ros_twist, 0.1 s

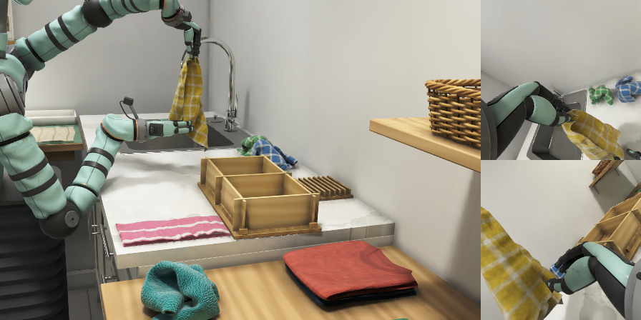R 515 -40 141, 82 57 -3, 57 -82 0, 22, tips 12 22 105, 18 57 105, 3 57 106. L 546 -15 331, 14 12 -98, -76 -63 -18, 0, tips 12 -32 105, 18 -44 106, 4 -43 106. Base. Camera 167 -1450 443, 33 90 -27, 94 -34 3

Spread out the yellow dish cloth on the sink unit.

right_twist: {linear: {x: 0.004, y: 0.001, z: -0.005}, angular: {x: 0.00, y: 0.00, z: 0.00}}
right_gripper: {position: 0.023}
right_thumb: {thumb_x: 0.000, thumb_y: 0.000, thumb_z: 0.000}
right_index: {index_x: 0.000, index_y: 0.000, index_z: 0.000}
right_middle: {middle_x: 0.000, middle_y: 0.000, middle_z: 0.000}
left_twist: {linear: {x: 0.002, y: 0.006, z: -0.007}, angular: {x: 0.00, y: 0.00, z: 0.00}}
left_gripper: {position: 0.000}
left_thumb: {thumb_x: 0.000, thumb_y: 0.000, thumb_z: 0.000}
left_index: {index_x: 0.000, index_y: 0.000, index_z: 0.000}
left_middle: {middle_x: 0.000, middle_y: 0.000, middle_z: 0.000}
cmd_vel: {linear: {x: 0.000, y: 0.000}, angular: {z: 0.00}}
